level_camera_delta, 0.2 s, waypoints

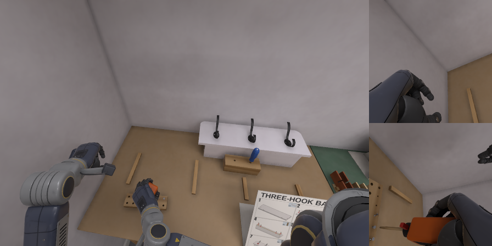R -141 656 250, 16 77 62, -80 -27 54, 35, tips 2 19 123, 21 67 125, 5 70 125, -13 63 121, -28 67 109. L -293 492 295, -5 97 26, 20 26 -95, 13, tips 15 -27 124, 15 -67 126, 6 -43 74, -10 -41 66, -22 -39 60. Base. Camera 1708, 0 71 70, 100 0 0

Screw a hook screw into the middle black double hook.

R500505497502500500485t505540487i499483494m500488496r500498499l499499500 L499500500500500500501t500500500i500500500m500500500r500500500l500500500 B500500500
